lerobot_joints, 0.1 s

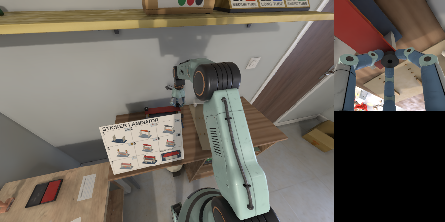R joints 4 42 72 0 62 74, 605 -48 158, -1 -1 -100, 20 -98 1, 24, tips 0 -19 145, 18 9 145, -18 11 145. Torso joints 312. Base. Camera 47 189 715, 67 -19 -72, -27 -96 0
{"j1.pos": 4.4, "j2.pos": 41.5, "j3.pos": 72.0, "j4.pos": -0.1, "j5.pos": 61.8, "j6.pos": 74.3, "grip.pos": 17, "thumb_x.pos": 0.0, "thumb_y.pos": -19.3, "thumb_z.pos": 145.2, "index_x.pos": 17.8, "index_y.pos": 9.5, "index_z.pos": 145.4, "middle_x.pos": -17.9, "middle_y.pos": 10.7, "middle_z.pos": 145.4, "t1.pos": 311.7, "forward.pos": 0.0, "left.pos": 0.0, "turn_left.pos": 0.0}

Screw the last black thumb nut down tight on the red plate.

{"j1.pos": 4.4, "j2.pos": 41.7, "j3.pos": 71.7, "j4.pos": -0.1, "j5.pos": 61.8, "j6.pos": 102.3, "grip.pos": 7, "thumb_x.pos": 0.0, "thumb_y.pos": -5.3, "thumb_z.pos": 139.2, "index_x.pos": -3.2, "index_y.pos": 1.5, "index_z.pos": 134.4, "middle_x.pos": 1.2, "middle_y.pos": -0.9, "middle_z.pos": 134.3, "t1.pos": 311.6, "forward.pos": -0.2, "left.pos": -0.1, "turn_left.pos": 0.0}
